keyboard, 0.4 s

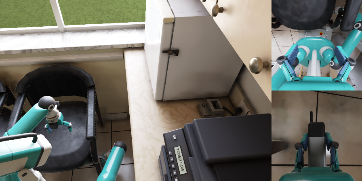R -309 1670 709, -63 77 0, -18 -14 97, 46. L -406 967 588, 0 100 0, 100 0 9, 96. Camera 1755, 0 74 67, 100 0 0

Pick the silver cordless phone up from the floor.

R> d21 r28 w14 i8 q14 l1 x10
